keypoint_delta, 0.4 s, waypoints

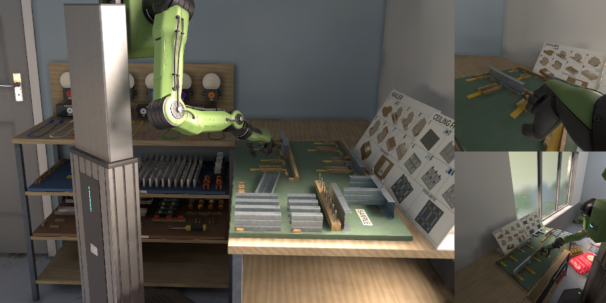R 122 514 1761, 8 90 44, 94 -21 26, 28, tips 15 25 124, 23 68 125, 7 68 125, -10 40 66. Base. Camera 579, 0 28 96, 100 0 0

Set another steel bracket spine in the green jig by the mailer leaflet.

R500500500505499502496501500t500500500i500499500m500500500r500501499 B500500369
